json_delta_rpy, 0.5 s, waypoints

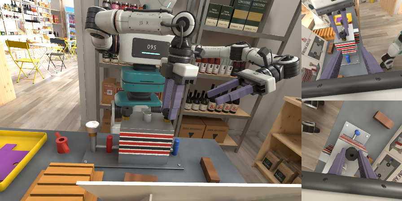R 551 -31 1041, 0 0 -100, 99 16 0, 35. L 542 140 1095, -15 -85 -50, -98 18 0, 56. Base. Camera 955 -232 1265, -87 29 -39, 26 96 12

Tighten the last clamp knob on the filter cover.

{"right": {"position": {"x": -0.2, "y": -1.0, "z": 0.2}, "rotation": {"roll": 0.0, "pitch": 0.0, "yaw": -28.3}, "grip": 0.38}, "left": {"position": {"x": 0.0, "y": -0.3, "z": 0.0}}}
